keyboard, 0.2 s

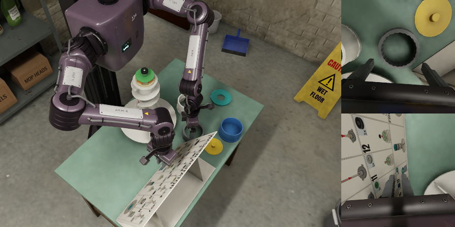R -11 1043 497, 0 100 0, -78 0 62, 15. L 116 1141 732, 0 100 0, 13 0 -99, 110. Base. Camera 1915, 2 82 58, 100 -2 0

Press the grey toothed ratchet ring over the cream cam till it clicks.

L> d1 f14
